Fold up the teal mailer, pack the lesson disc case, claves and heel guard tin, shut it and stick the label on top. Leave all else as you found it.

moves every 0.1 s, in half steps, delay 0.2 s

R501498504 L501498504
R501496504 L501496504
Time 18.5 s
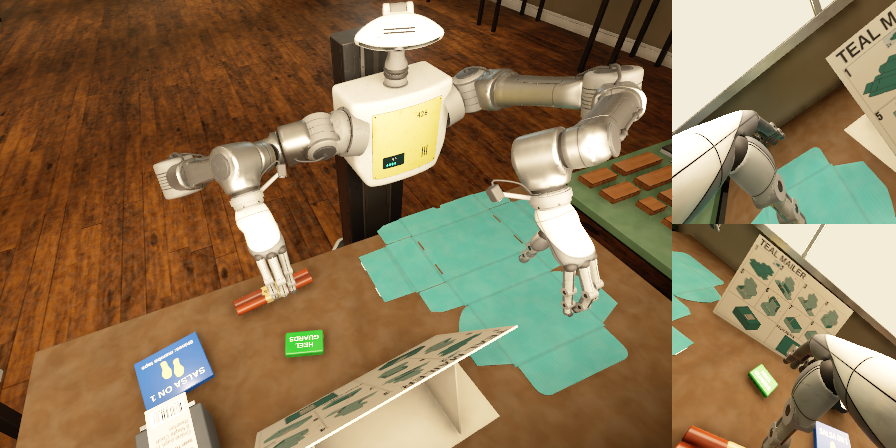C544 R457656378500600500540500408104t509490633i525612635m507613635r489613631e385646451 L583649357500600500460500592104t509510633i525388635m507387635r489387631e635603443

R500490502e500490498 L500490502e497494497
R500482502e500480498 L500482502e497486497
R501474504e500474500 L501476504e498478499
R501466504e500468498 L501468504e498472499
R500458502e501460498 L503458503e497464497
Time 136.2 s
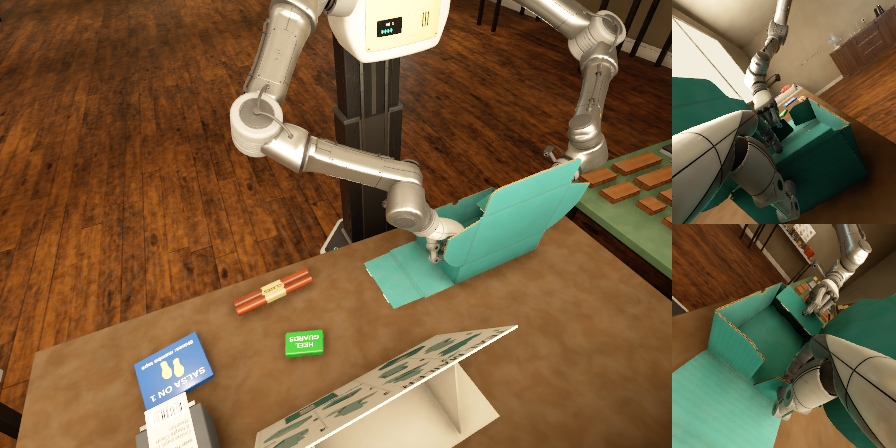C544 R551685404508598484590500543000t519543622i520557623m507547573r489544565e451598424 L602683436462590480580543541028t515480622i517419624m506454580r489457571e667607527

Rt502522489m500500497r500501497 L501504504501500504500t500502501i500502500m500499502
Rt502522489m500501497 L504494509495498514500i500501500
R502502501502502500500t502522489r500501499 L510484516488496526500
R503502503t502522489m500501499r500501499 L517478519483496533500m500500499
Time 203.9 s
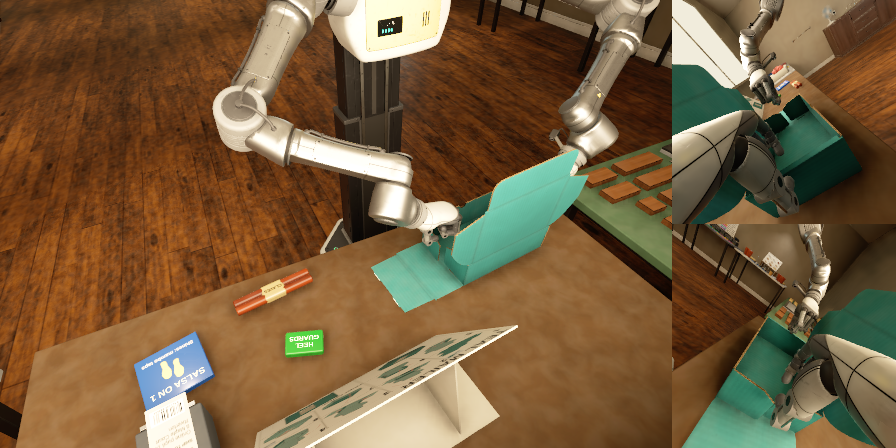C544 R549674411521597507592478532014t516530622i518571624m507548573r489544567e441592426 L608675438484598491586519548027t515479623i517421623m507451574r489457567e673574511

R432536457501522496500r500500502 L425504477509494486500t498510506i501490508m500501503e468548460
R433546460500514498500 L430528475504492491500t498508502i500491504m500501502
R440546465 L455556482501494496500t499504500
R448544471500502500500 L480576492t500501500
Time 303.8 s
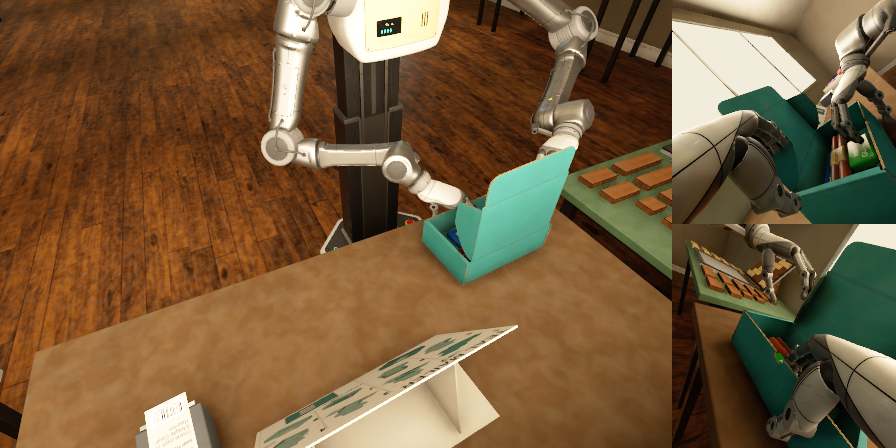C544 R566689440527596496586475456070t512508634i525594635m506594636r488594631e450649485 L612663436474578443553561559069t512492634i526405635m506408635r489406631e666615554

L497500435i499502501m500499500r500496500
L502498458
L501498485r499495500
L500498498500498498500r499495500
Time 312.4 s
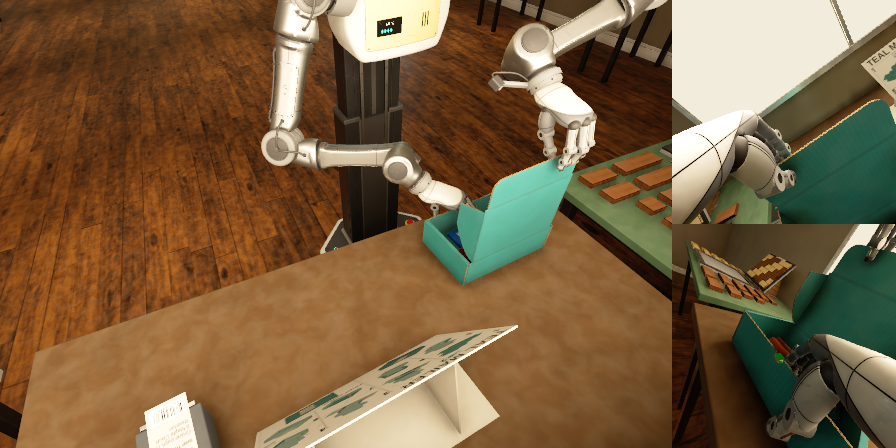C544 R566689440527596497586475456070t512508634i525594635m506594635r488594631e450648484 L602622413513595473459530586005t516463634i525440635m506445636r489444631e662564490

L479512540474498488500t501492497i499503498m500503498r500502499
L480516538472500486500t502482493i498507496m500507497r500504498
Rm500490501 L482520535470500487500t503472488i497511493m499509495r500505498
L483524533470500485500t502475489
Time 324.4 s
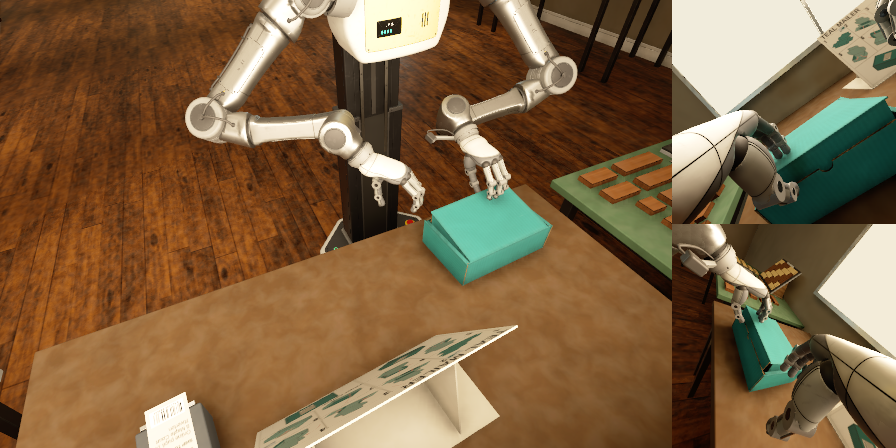C544 R526661432516598494593483468070t512508634i525594635m507594636r488594631e411619470 L584672449517592465460538583042t514479634i525421634m507419636r489420632e644632526

L499522504512500507500i501500501
L499516504507500504500
hold
hold
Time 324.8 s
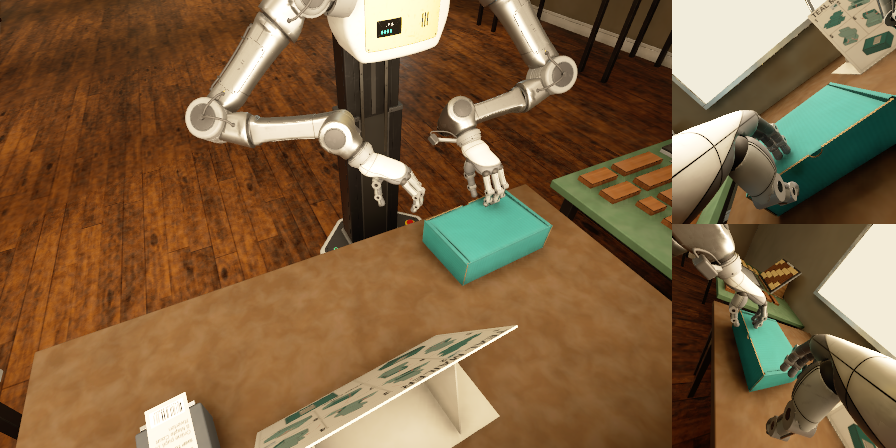C544 R526661432516598494593483468070t512508634i525594635m507594636r488594631e411619471 L584677450511597477458525587042t514479634i526421635m507421635r489420632e644632526

hold
R468502479501488504500 L507470504504504501500i500501499m499503501
R434504456500476508500 L518436506506510501500e537466489
R419502443500472508500 L534438506506518501500i499500500m500499501r500499500e561444498
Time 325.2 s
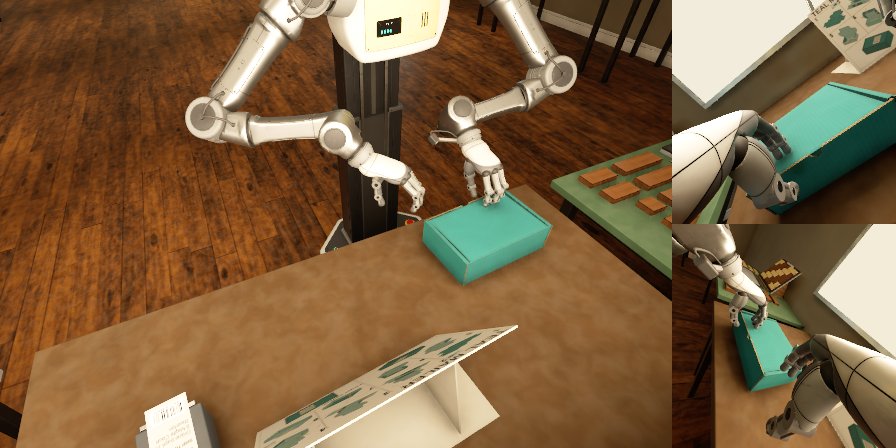C544 R525661432516599495593483469070t512508634i525594635m507594636r489594631e411619470 L583677450511597478458525587042t514478634i526421635m507421635r489420632e644632526

R417500444502470510500 L549466509508528500500i499499501m500497500e578430516
R417498446502470510500 L559484513511532502500e583420530
R419498445500472510500e494396456 L561490514511532502500i500499500e578414533
R417500446500472510500e503428469 L559490515511532502500
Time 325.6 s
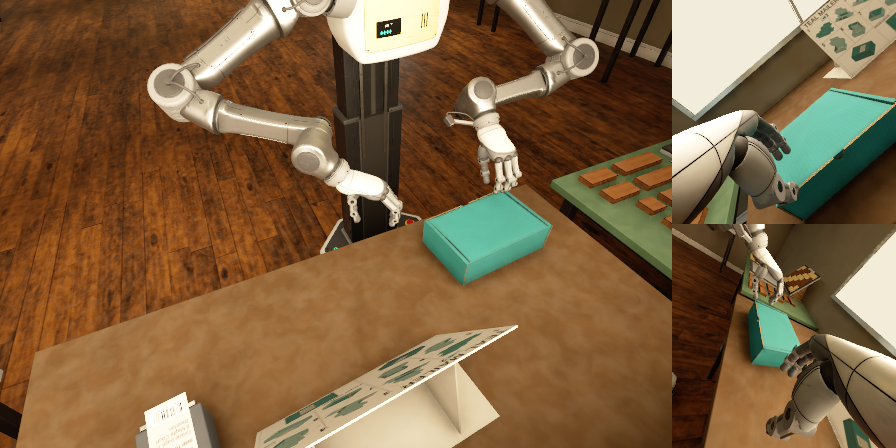C544 R506663419509600498599491492070t512508634i525594635m507594636r489594631e401586455 L593667452507598483475518595042t514478634i525421635m507420636r489419632e660618529

R417500446500470510500 L557492513511534502500
R419500445500470510500 L556492511511534502500
R424500448502472510500 L559492513511532502500
R453498468501482506500 L559490513511532502500
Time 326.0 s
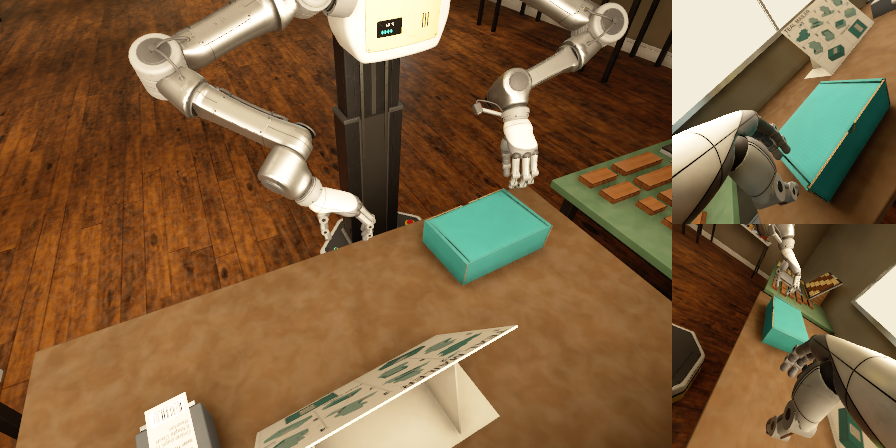C544 R488663407503600499599497513070t512508634i525594635m507594636r489594631e402575451 L605666455503599490499510599043t514478634i525420635m506420636r489419632e673599536

R484496492 L559492513511532502500
L560492512511532502500
R500498502500500502500 L556490511511530502500
L536492506507518503500
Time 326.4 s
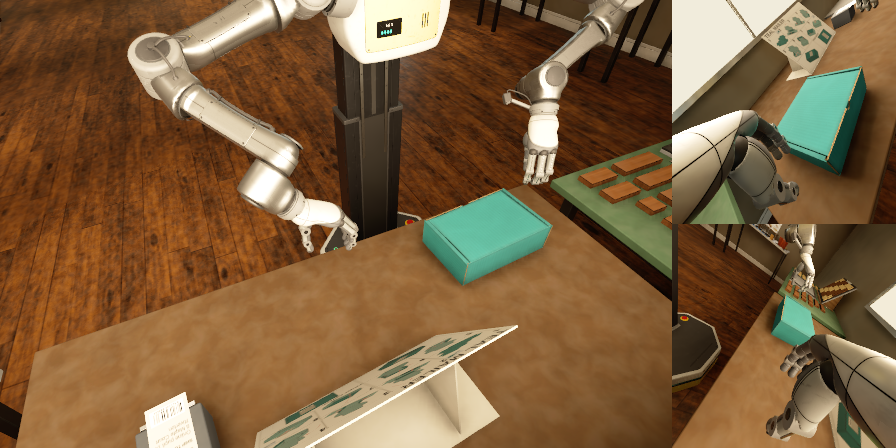C544 R482663402501600500598499521070t512508634i525594635m507594636r489594631e402575450 L615665457501600496520503598043t514478634i525420635m506420636r489419632e679586541

L513496503502506501500
hold
hold
hold
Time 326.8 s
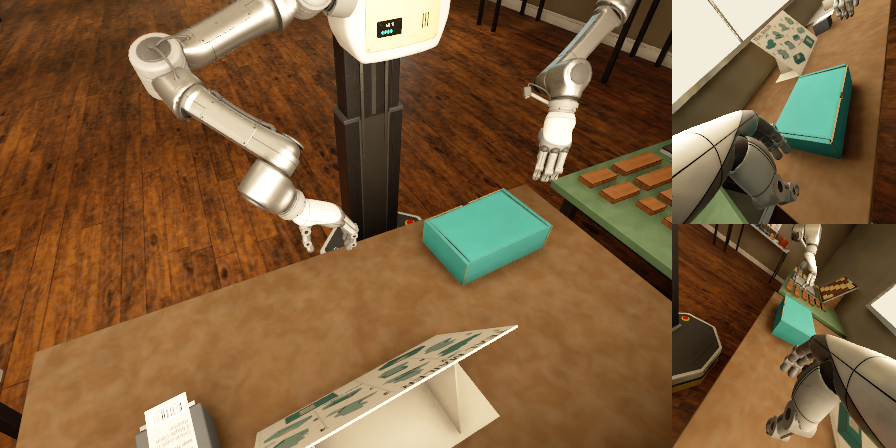C544 R482664402500600500598500521070t512508634i525594635m507594636r489594631e403575450 L621663459500600500530500595043t514478634i525420635m506420636r489419632e682575543

L500500502
L500500502
L499498504
hold
L500498502
hold
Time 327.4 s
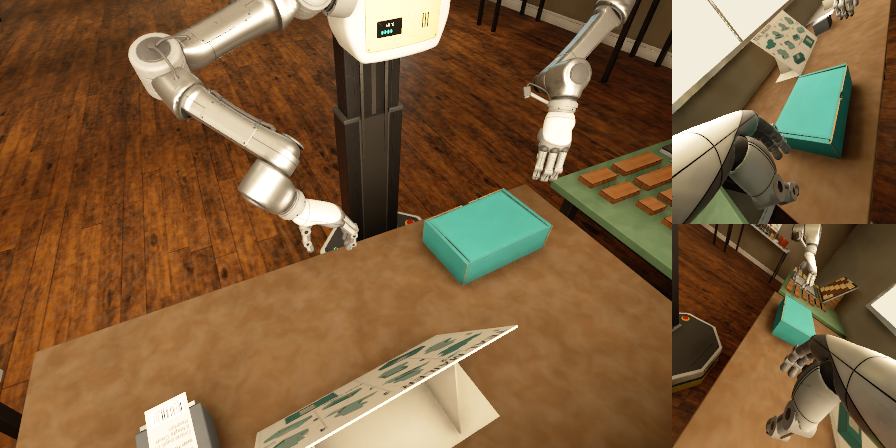C544 R482664402500600500598500521070t512508634i525594635m507594636r489594631e403575450 L621663459500600500530500595043t514478634i525420635m506420636r489419632e682575543

hold
B501497501
B503488502
B507476504
B511464507
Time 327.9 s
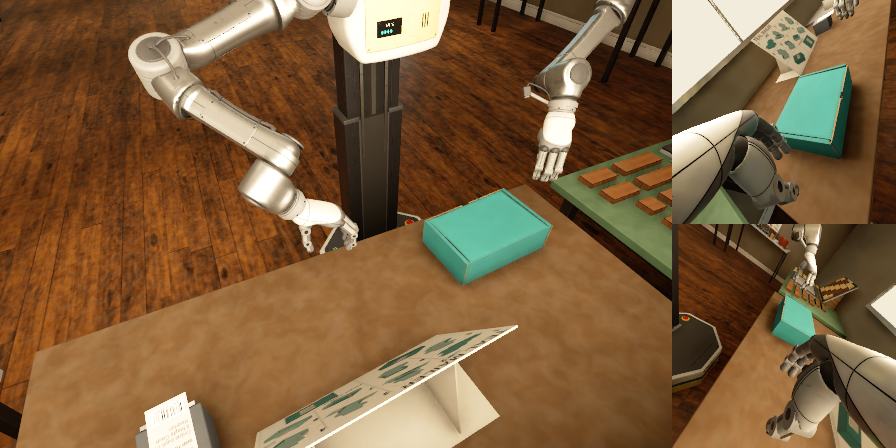C544 R482663402500600500598500521070t512508634i525594635m507594636r489594631e402575449 L621663459500600500530500595043t514478634i525420635m506420636r489419632e681575543

B515454509
B517445510
B518440511
B519439511
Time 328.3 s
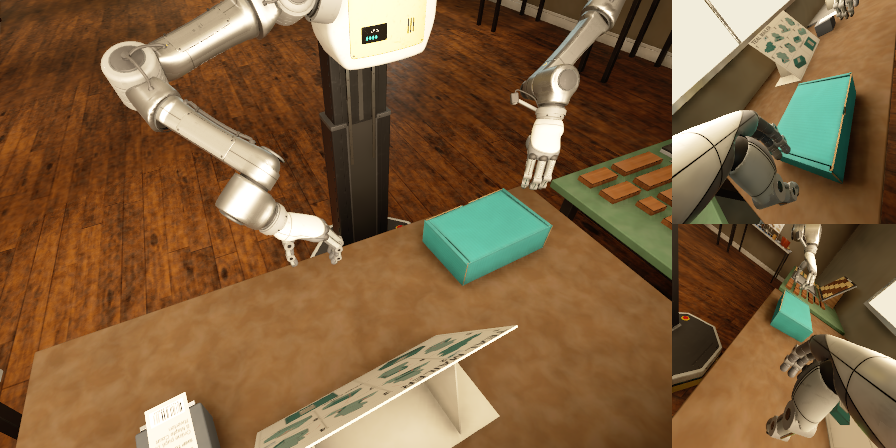C544 R469664387500600500597500523070t512508634i525594635m507594636r489594631e389575433 L607663448500600500528500596043t514478634i525420635m506420636r489419632e665575533

B519440511
B517444510
B515451509
B512460507
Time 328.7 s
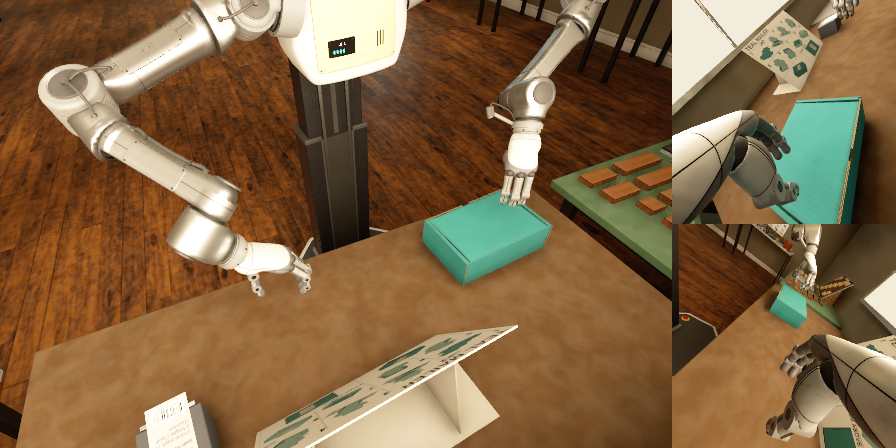C544 R454664369500600500596500527070t512508634i525594635m507594636r489594631e372575412 L589663433500600500525500597043t514478634i525420635m506420636r489419632e645575521

B509471505
B505484503
hold
hold
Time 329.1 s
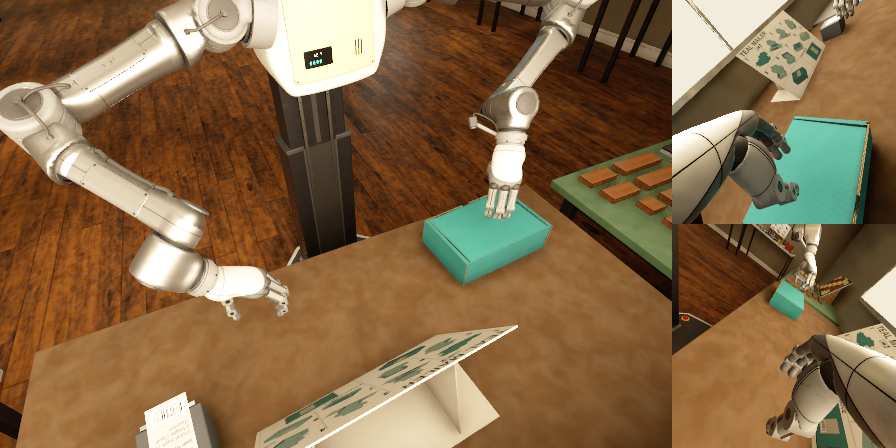C544 R446664359501600500596499528070t512508634i525594635m507594636r489594631e365575402 L581663426501600500523499597043t514478634i525420635m506420636r489419632e636575515

hold
hold
hold
hold
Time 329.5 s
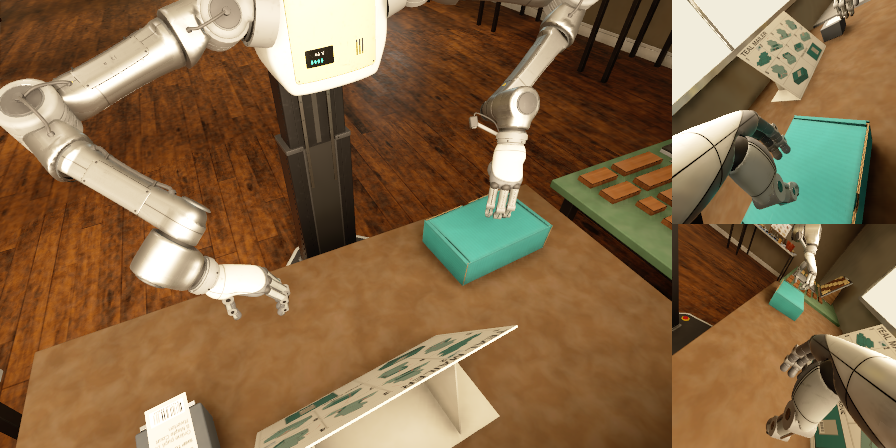C544 R447663360500600500596500528070t512508634i525594635m507594636r489594631e364575401 L581663427500600500523500597043t514478634i525420635m506420636r489419632e635575515

hold
hold
hold
hold
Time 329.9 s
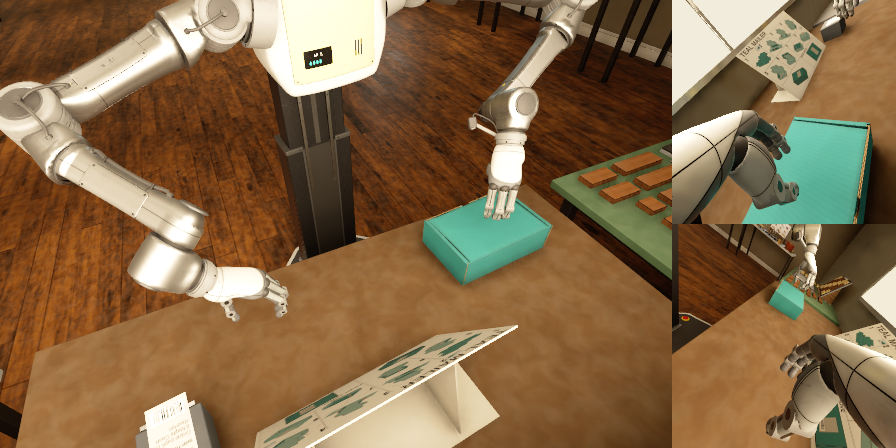C544 R447664359500600500596500528070t512508634i525594635m507594636r489594631e364575401 L581663426500600500523500597043t514478634i525420635m506420636r489419632e635575514

hold
Rt499498500i499503501m500495498r500499500
Rt499492500i497509501m499479489r499483496
Rt498486500i494511501m499458467r499458477
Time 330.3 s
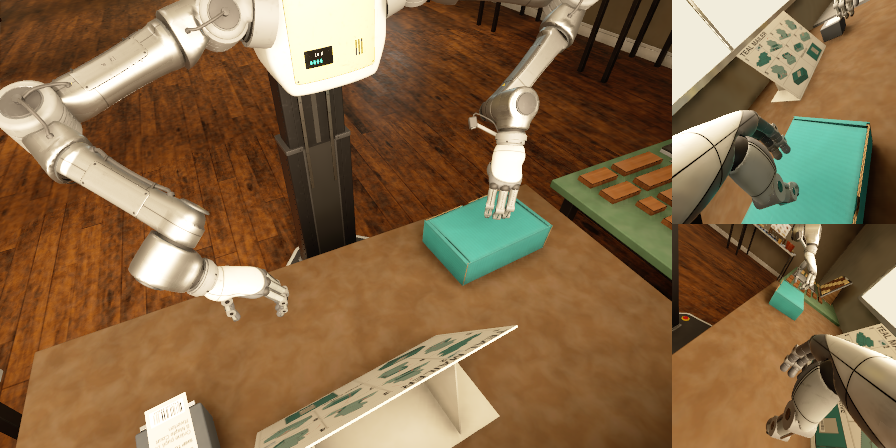C544 R447664359500600500596500528070t512508634i524595635m507593635r489594631e364575401 L581663426500600500523500597043t514478634i525420635m506420636r489419632e635575514

Rt497485499i493511499m500461452r500454455
Rt499489499i495509498m501477458r502468450
Rr502489466
Ri499504499m501499492r501498486
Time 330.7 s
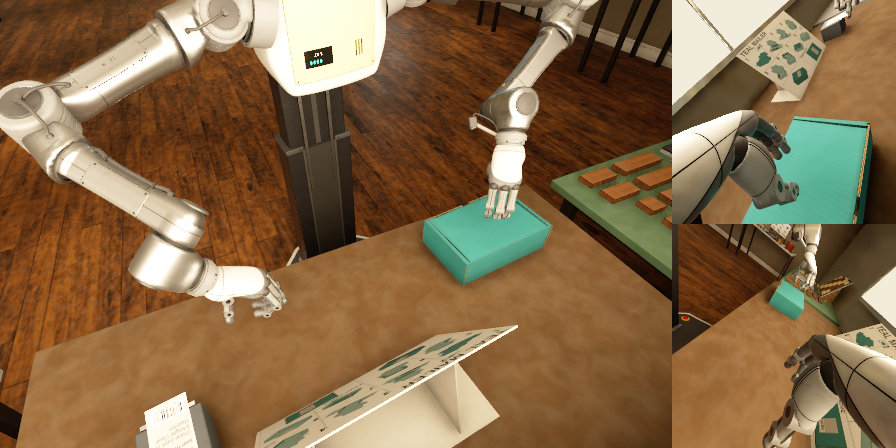C544 R447663359500600500596500528071t509491633i517608635m506548588r488545589e364575401 L581663426500600500523500597043t514478634i525420635m506420636r489419632e635575514

Rr500500494
Rm500500499r500501496
hold
R498498500498498500500t501504501i500498501
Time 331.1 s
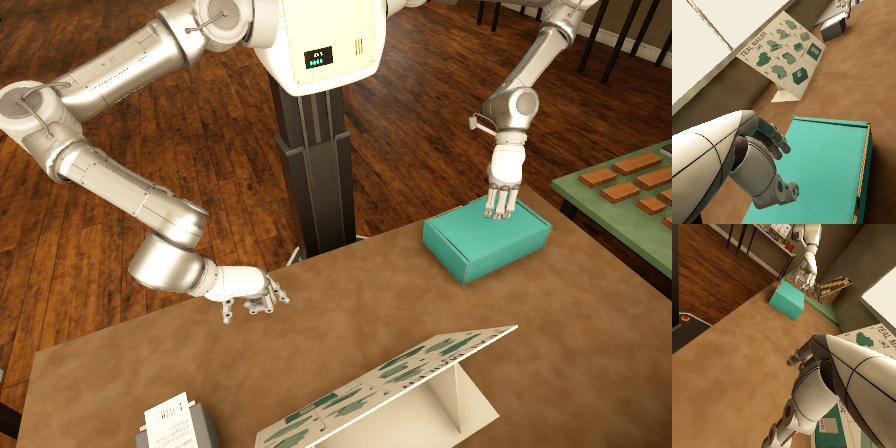C544 R447664359500600500596500528074t509490633i516613634m507547581r489543573e364575401 L581663426500600500523500597043t514478634i525420635m506420636r489419632e635575514

R488498495493486504500t501507501i500495502
R477500489487474505500t502510500i500492501
R470502485485468506500t502510500i500490501
R468502485483466508500t502510500i500492500
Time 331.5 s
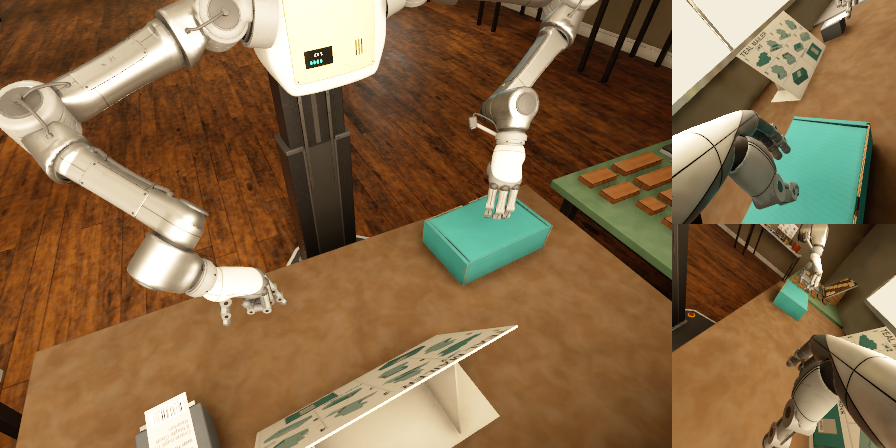C544 R444664358499600495593503537064t510497634i516607636m507547580r489544572e364575400 L581663426500600500523500597043t514478634i525420635m506420636r489419632e635575514

R470500485483466508500t502510500
R470500485483466508500t502511500i500495499
R470500485483466508500t502511500i500493499
R468502485483466508500t502511500i500491499
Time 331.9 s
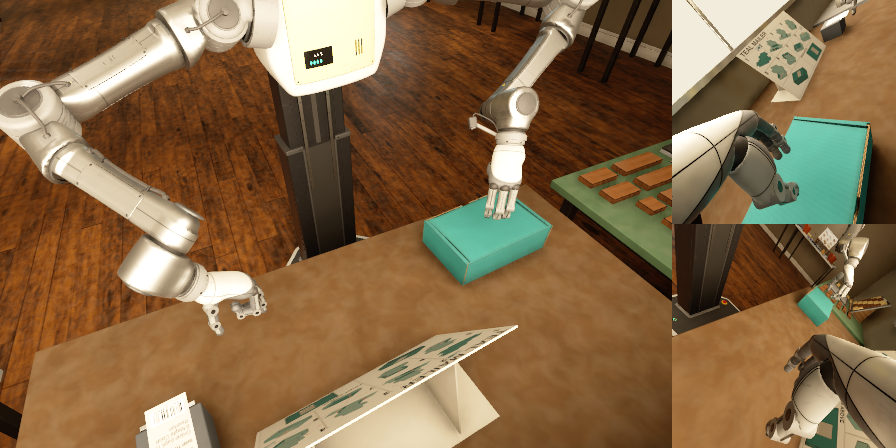C544 R437664353497598482580513558047t512510634i516598636m507547580r489544572e364574400 L581663426500600500523500597043t514478634i525420635m506420636r489419632e635575514

R468502485483468508500t502510501i500490500
R468500485483468508500t502508500i500490500
R468500485481466509500t501507500i500489500
R470502485481466509500t501507500i500489500
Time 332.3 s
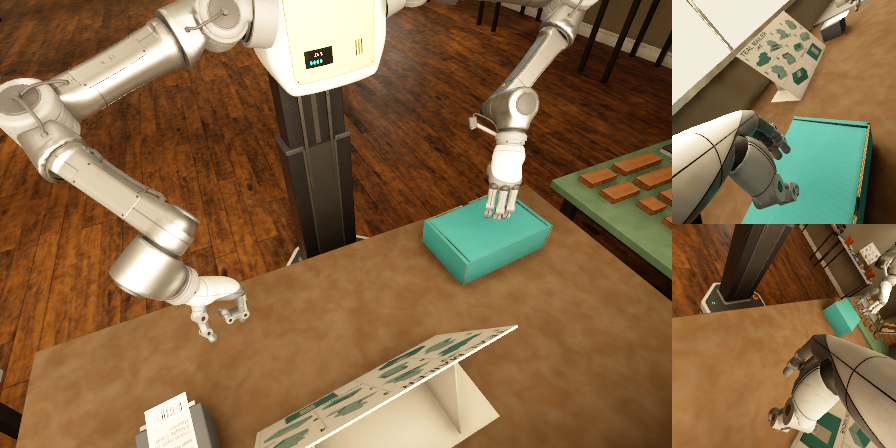C544 R431665349498595469563525574028t514522634i516585635m507547580r489544572e364573400 L581663426500600500523500597043t514478634i525420635m506420636r489419632e635575514

R468502485483468508500t501506500i500489500
R468502485483468508500t500500499i500496499m500500499r500500499
R468502485483466508500t500499500i500499500m501500500r500499500
R468502485483466508500t500501500i499498500m500500501
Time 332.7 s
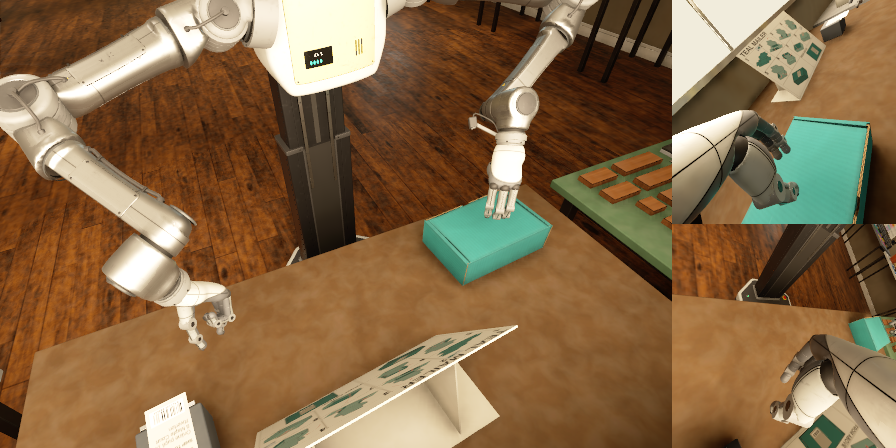C544 R424665344502590457541538583016t515529634i517573635m507547580r489544571e363572401 L581663426500600500523500597043t514478634i525420635m506420636r489419632e635575514

R467500483483468508500t500501500i500498500m499500500r500499500
R467500483483468508500t501507499i501493499m500500498r500501498
R468502485483468508500t500502500i500498500m500501500r500501500
R468502485481466507500t500502500i500498500m501500500e493488506
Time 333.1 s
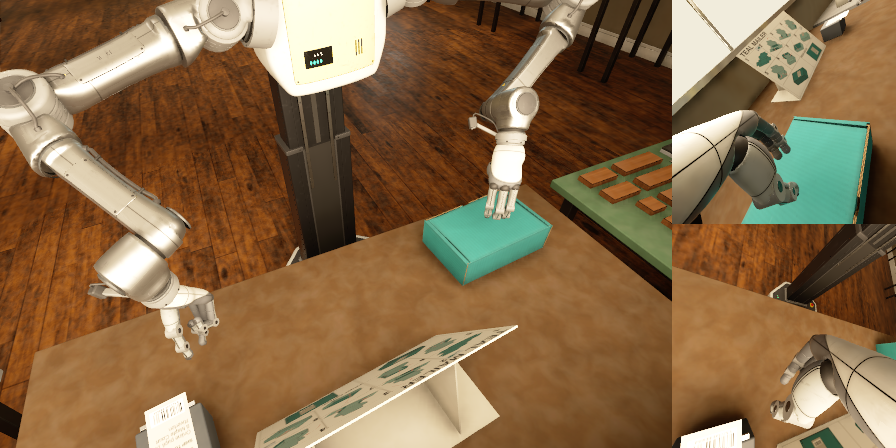C544 R417666340509585448518550585014t515529634i517571635m506547580r489543571e361570403 L581663426500600500523500597043t514478634i525420635m506420636r489419632e635575514

R465502484481466507500t500505499i500495499m500500499r500500499
R467500483483468508500t500499500i499500500m500500501r500500501
R467502483483468508500
R467502483483466508500r500500501
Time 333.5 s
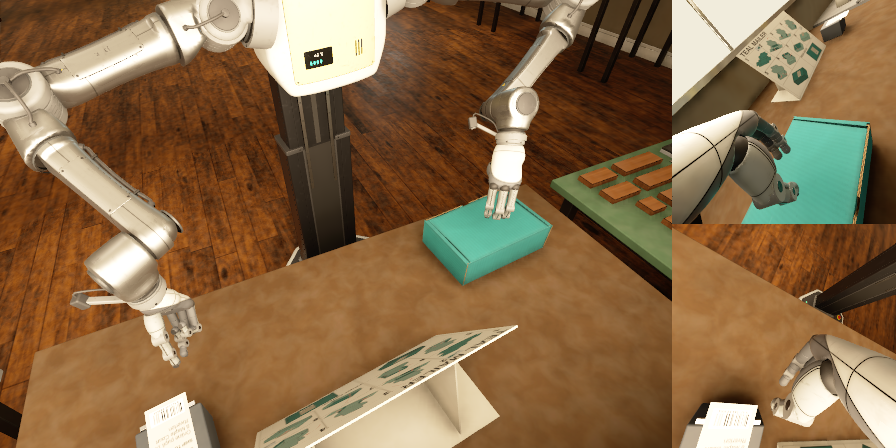C544 R411667336519579441494560579007t516534633i517567634m507547579r489544570e359568404 L581663426500600500523500597043t514478634i525420635m506420636r489419632e635575515

R465504484483466506500
R468510485483468506500i500501500
R474530488487476505500
R484548494491486504500
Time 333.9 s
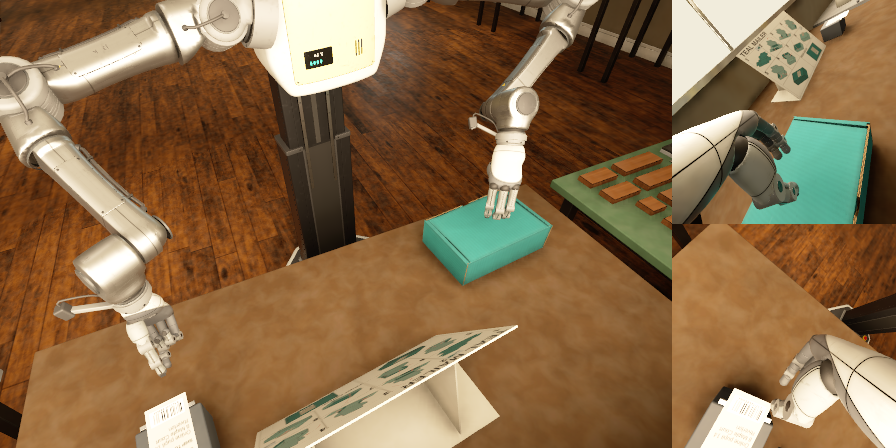C544 R404668331530573438473569567013t515530634i516570635m507547580r489544571e357567407 L581663426500600500523500597043t514478634i525420635m506420636r489419632e635575514

R493548497
R499538502
R501522504
R501506504498500500500
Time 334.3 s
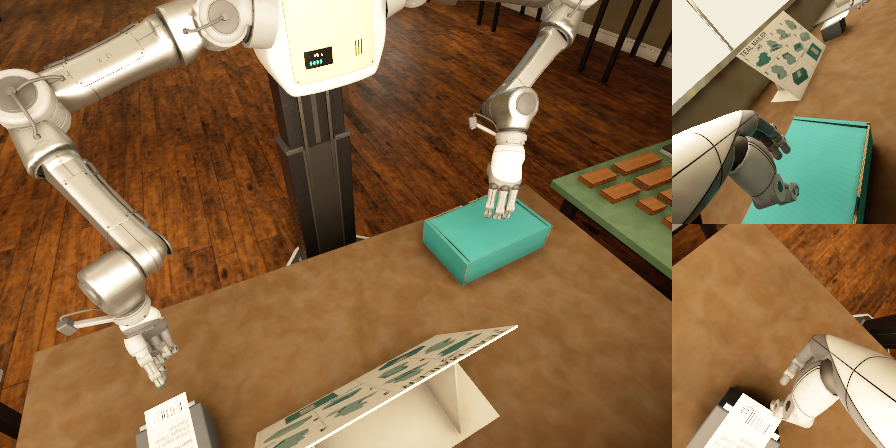C544 R402678330533571438467570563013t515530634i516571635m507547581r489544571e358573407 L581663426500600500523500597043t514478634i525420635m506420636r489419632e635575514

hold
hold
hold
hold
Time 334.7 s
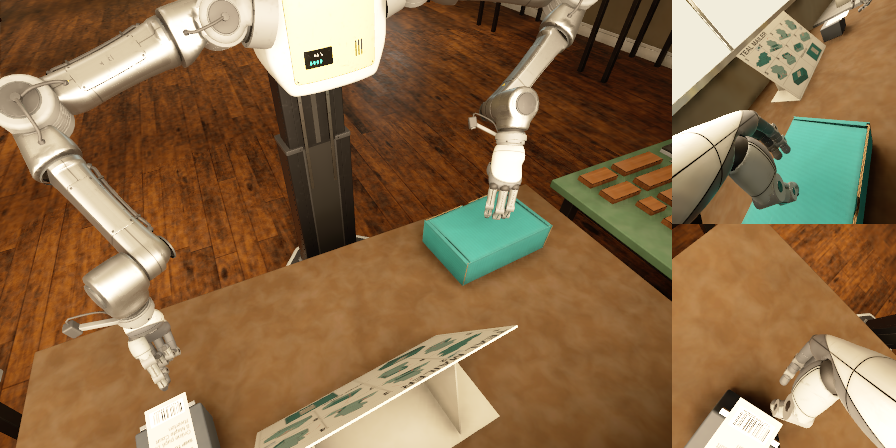C544 R402679330533571437467571562013t515530634i516571635m507547581r489544571e359574407 L581663426500600500523500597043t514478634i525420635m506420636r489419632e635575514

R500496500
hold
R500496502
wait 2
R512498481
R521500460
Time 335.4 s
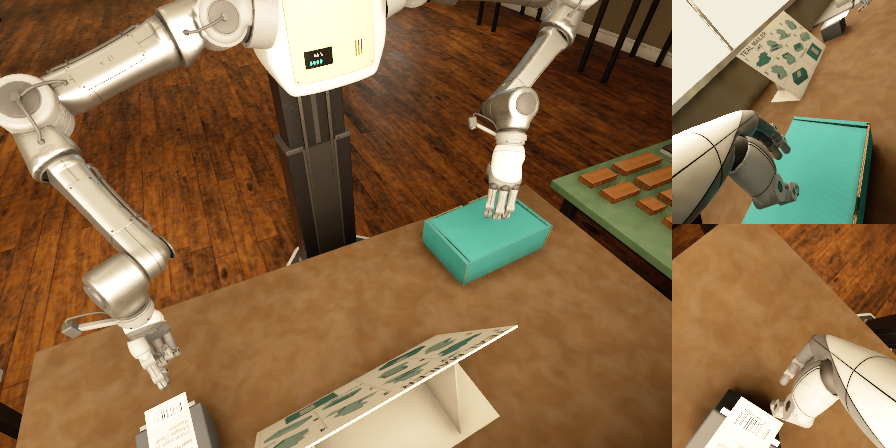C544 R402678330533571437467571562013t515530634i516571635m507547581r489544571e359574407 L581663426500600500523500597043t514478634i525420635m506420636r489419632e635575514

R524502455
R519500460
R513498470
R510498481500500500500
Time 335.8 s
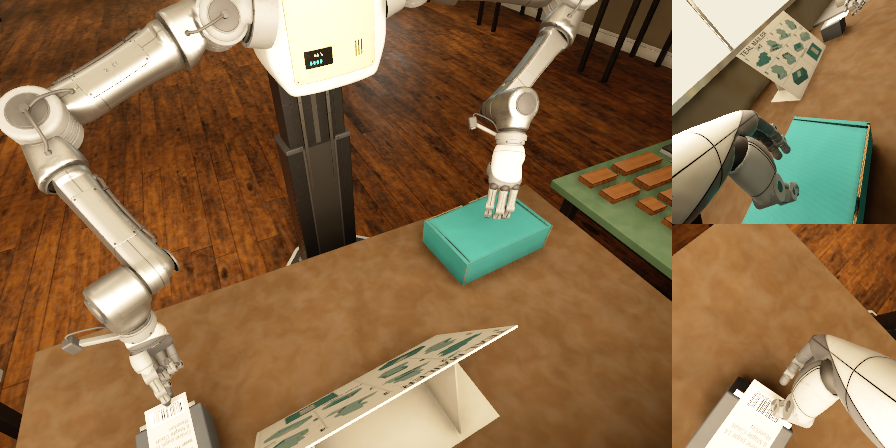C544 R406679321533571438467571562013t515530634i516571635m507547581r489544571e364579402 L581664426500600500523500597043t514478634i525420635m506420636r489419632e635575514

R506498490
hold
hold
hold
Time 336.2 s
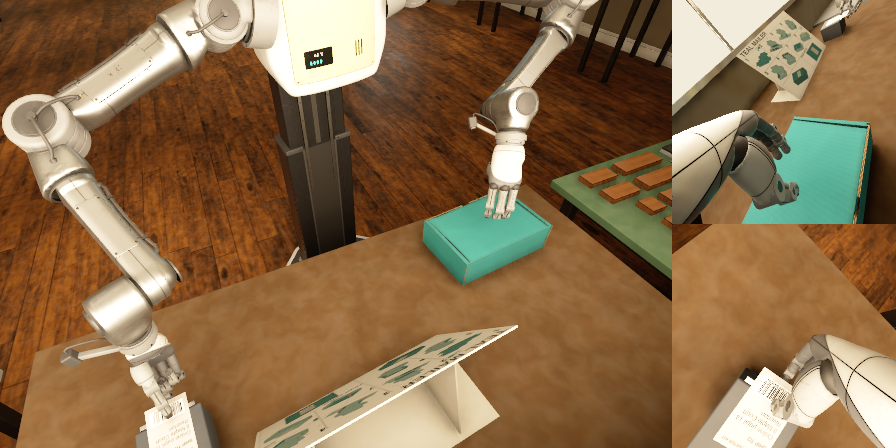C544 R408679318533571438467571563013t515530634i516571635m507547581r489544571e366581400 L581663426500600500523500597043t514478634i525420635m506420636r489419632e635575515

Rt500502500i500498500
Rt500504500i500496500
hold
Rt500503500i500496500
Rt500503500i500496500
Ri500496500
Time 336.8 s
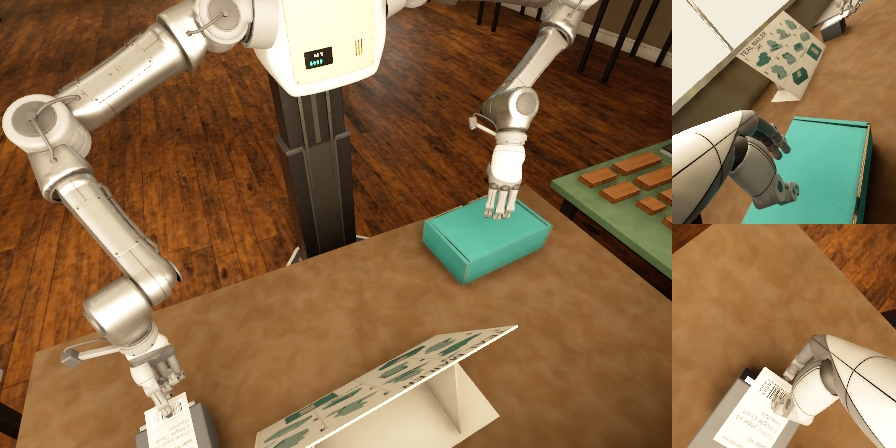C544 R408679318533571438467571563007t516534634i517567635m507547581r489544571e366581400 L581663426500600500523500597043t514478634i525420635m506420636r489419632e635575515

Rt500503500i500496500
Rt500503500i500496500
Ri500495500
Rt501503500i501495500
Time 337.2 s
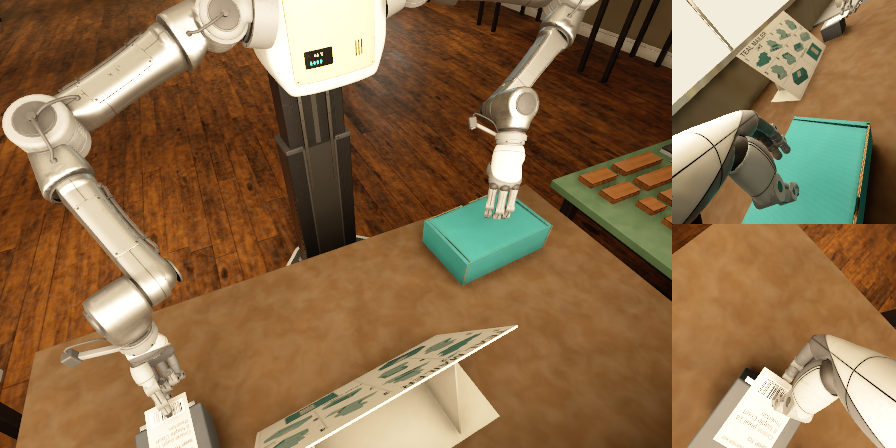C544 R408679318533571438467571563002t516537634i517562636m507547581r489544571e366581400 L581663426500600500523500597043t514478634i525420635m506420636r489419632e635575515

Rt500498500i501495500
Rt500501500
Rt500506498i501493497m500500498r500500499
Rt501513496i502489495m500500496r500500497
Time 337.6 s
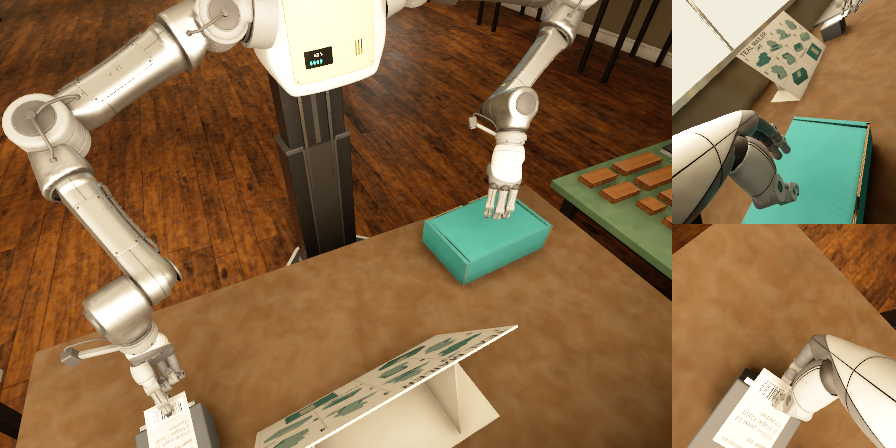C544 R408679318533571438467571563001t516536634i518560636m507547581r489544571e366581400 L581663426500600500523500597043t514478634i525420635m506420636r489419632e635575514

Rt502516495i502488494
Rt501515495i501492496m500500497r500500497
Rt501514495i501493497m500500497r500500497
Rt501513496m500500497r500500497
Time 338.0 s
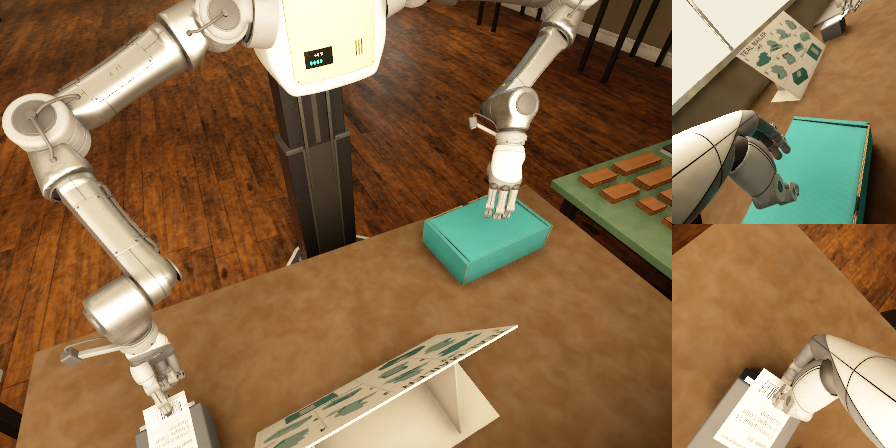C544 R408679318533571437467571562000t517539634i518554634m507547577r489544568e366580400 L581663426500600500523500597043t514478634i525420635m506420636r489419632e635575514

Rt501513496m500500497r500500497
Rt501512496m500500497r500501497
Rt501512496m500500497r500501497
R499498502t501512496m500500497r500501497 L505498503499508502500
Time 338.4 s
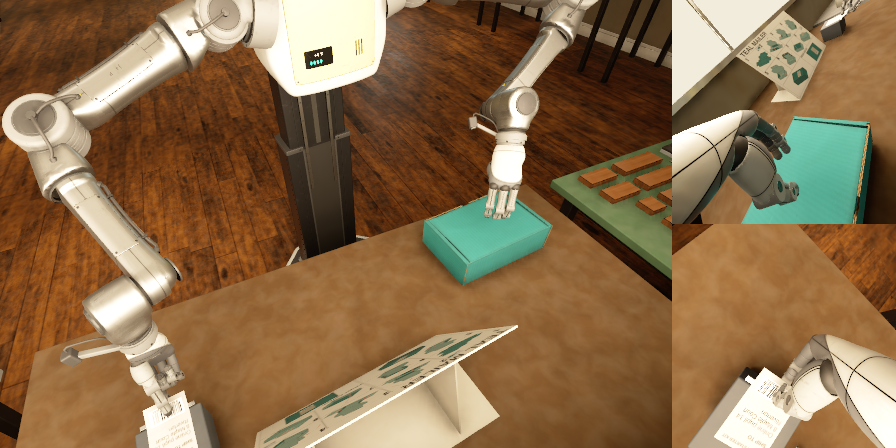C544 R408679318534570437467571562000t517540633i518555634m507548573r489544565e366580400 L581663426500600500523500597043t514478634i525420635m506420636r489419632e635575514

R499490502t501513496i501493498m500500497r500501497 L515498505495522505500
R500480502t501513496m500500497 L526496504492532510500
R500470500t501512496m500501498r500501499 L528496506492536510500
R501462498t501510496i502490496r500501499 L528496506492538510500
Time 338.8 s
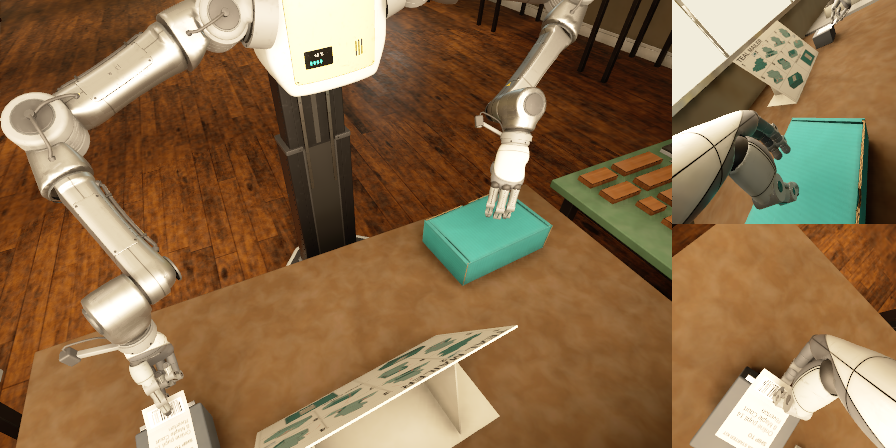C544 R408677317533571438467571562000t517542633i518555634m507548569r489545561e365579400 L584663426496600498536504593043t514478634i525420635m506420636r489419632e636571516

R505454495t501510496m500501499 L528496504493536512500
R506452492t501510496 L530496503493536512500
R506450490t500510497 L530496503492536510500
R504448493t500510497 L528496504494536510500
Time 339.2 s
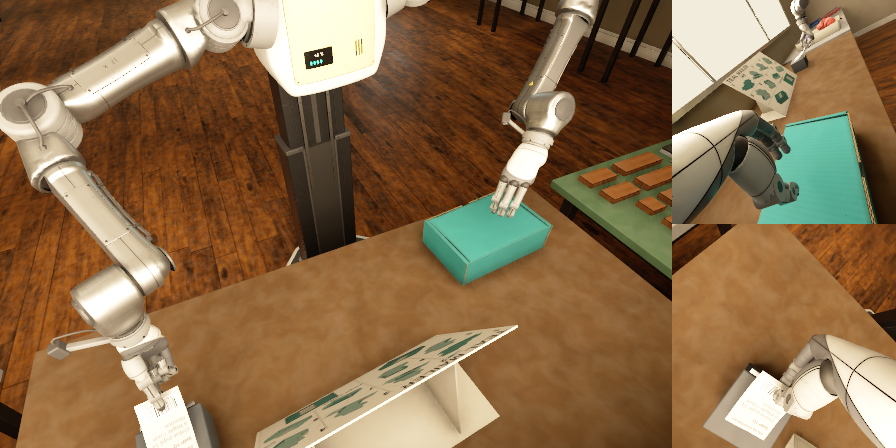C544 R409668316533571438467571563000t517543633i519555634m507549568r489546560e364574400 L589663427487599494559513579043t514478634i525420635m506420636r489419632e636559510

R503448495t500510497 L528498504494536510500e492474442
R502460500 L528498504495536512500e493494454
R502478501t501510496e501498498 L528498506495538512500e493514463
Re503504495 L528500506494538510500e497530470
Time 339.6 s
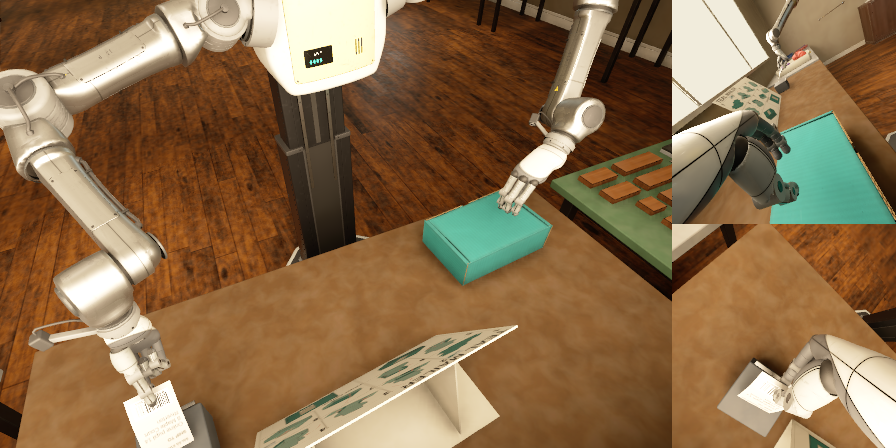C544 R409658315533571438467571562000t517543633i519555634m507549568r489546560e364568400 L595662427478597492577522560043t514478634i525420635m506420636r489419632e635553499

R500496500 L528498504494536510500e496538474
L528500504494536510500e494540473
L526498504494536510500
L526498504495538512500
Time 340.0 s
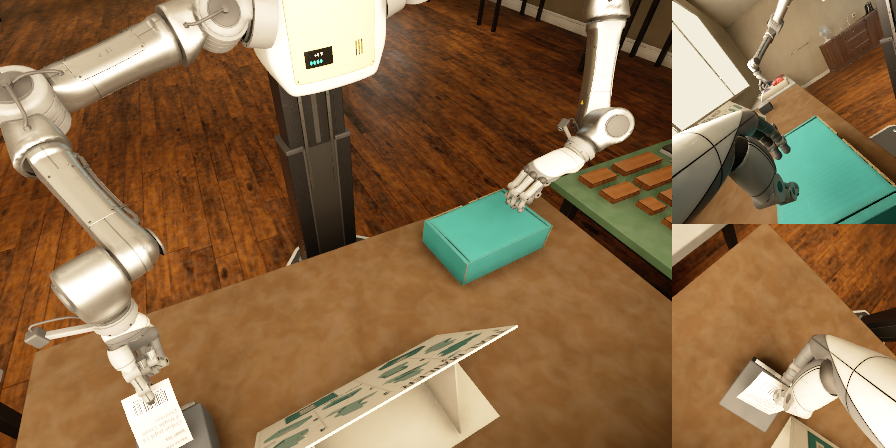C544 R410658314533571438467571563000t517543633i519555634m507549568r489546560e364568400 L600662428469595494588531536043t514478634i525420635m506420636r489419632e634559495

L525498502495538512500
L525500500492536510500
L525500502492536510500e481548461
L519498502496528507500e484544467
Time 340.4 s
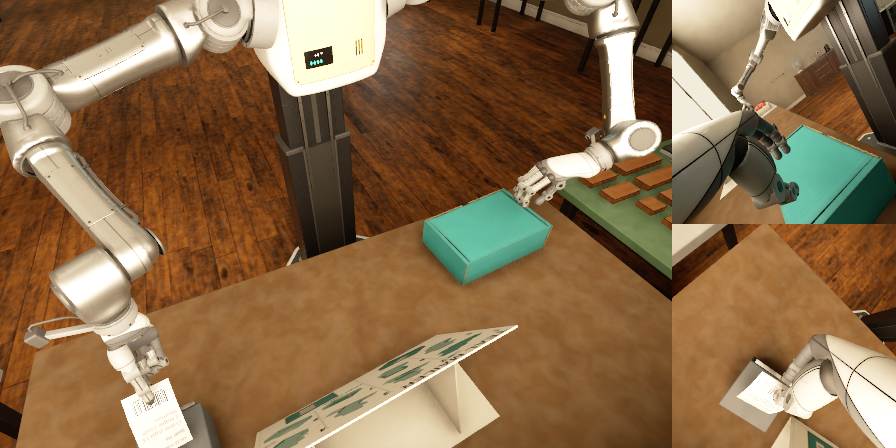C544 R410658315533571438467571563000t517543633i519555634m507549568r489546560e364568400 L606661428461592498591539510043t514478634i525420635m506420636r489419632e632566487

L509500502499514502500
hold
hold
hold
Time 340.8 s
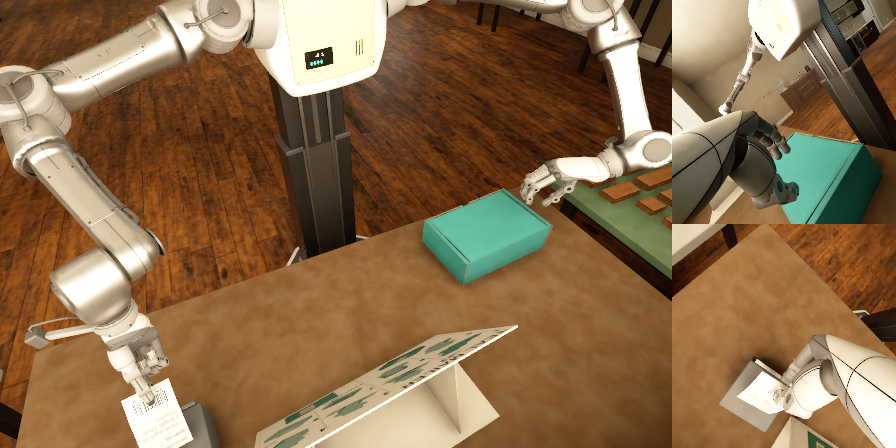C544 R410658315533571438467571563000t517543633i519555634m507549568r489546560e363568400 L608661429458591501591542497043t514478634i525420635m506420636r489419632e630571483

hold
R537492526
R574486550
R590484561
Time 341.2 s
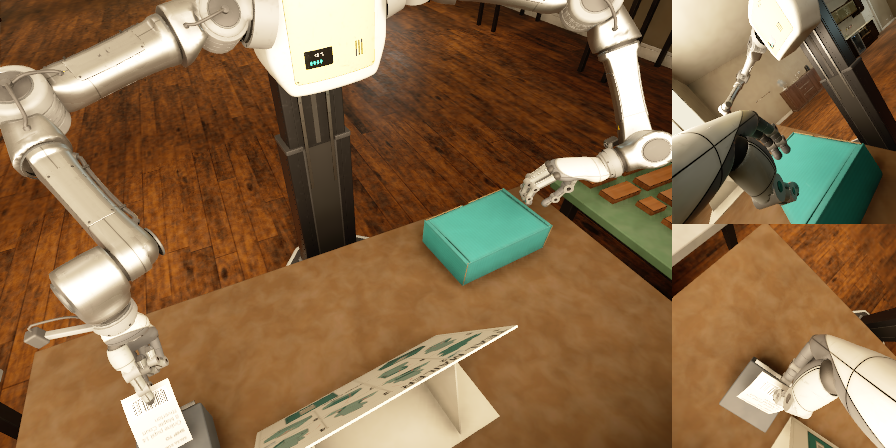C544 R412658316533571438467571563000t517543633i519555634m507549568r489546560e363568400 L608661428458591502591542497043t514478634i525420635m506420636r489419632e630571483

R591484563
R590486561
R588488559
R589490561
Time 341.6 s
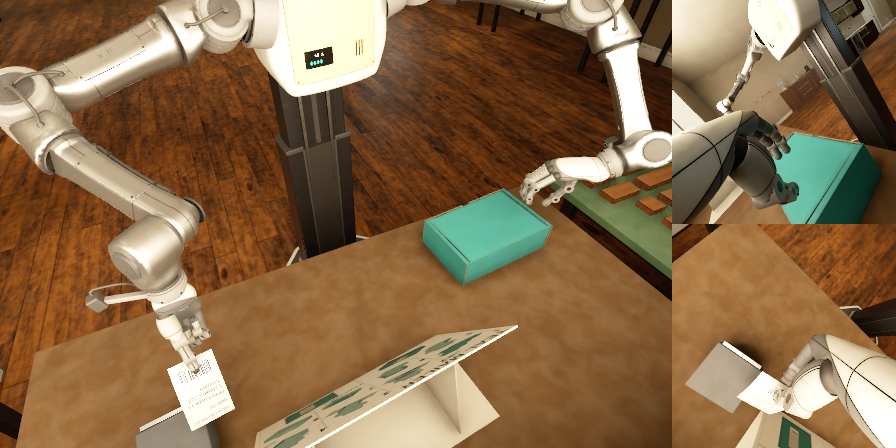C544 R431654329533571437467571562000t517543633i519555634m507549568r489546560e365569399 L608661429458591501591542497043t514478634i525420635m506420636r489419632e630571483

R587490562
R589492563
R587494564500500500500
R587496562
